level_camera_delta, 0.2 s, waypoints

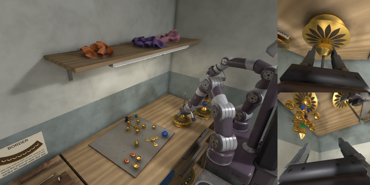R 539 466 1242, -34 79 51, -83 0 -55, 94. L 375 756 1172, -11 79 60, -98 0 -18, 51. Base. Camera 843, 1 43 90, 100 -2 0

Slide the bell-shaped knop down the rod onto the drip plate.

R500500499500500500500 L501503498499500500490
